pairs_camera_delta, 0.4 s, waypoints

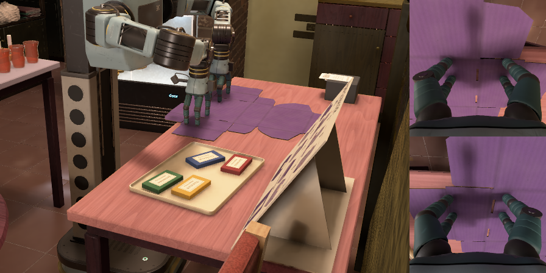R -24 -66 1619, -3 92 39, 31 -36 88, 83, tips 18 -49 131, 19 50 131, -19 49 131, -19 -49 131. L 53 -156 1837, -3 92 39, 33 -36 87, 85, tips 18 50 132, 19 -51 131, -19 -51 131, -19 51 131. Base. Camera 1366, 3 -92 -39

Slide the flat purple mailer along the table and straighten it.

R: position x=+5 y=+8 z=-6 rotation rx=-0.3 ry=-0.2 rz=-0.1 grip=+1 thumb thumb_x=+1 thumb_y=+0 thumb_z=+0 index index_x=+0 index_y=+0 index_z=+0 middle middle_x=+0 middle_y=+1 middle_z=+0 ring ring_x=+0 ring_y=-1 ring_z=+0 | L: position x=+4 y=+7 z=-4 rotation rx=-0.1 ry=-1.7 rz=-0.2 grip=-6 thumb thumb_x=+1 thumb_y=-2 thumb_z=+0 index index_x=+0 index_y=+7 index_z=+1 middle middle_x=+0 middle_y=+7 middle_z=+1 ring ring_x=+0 ring_y=-7 ring_z=+1 | base forward=-8 left=+6 turn_left=-0.3
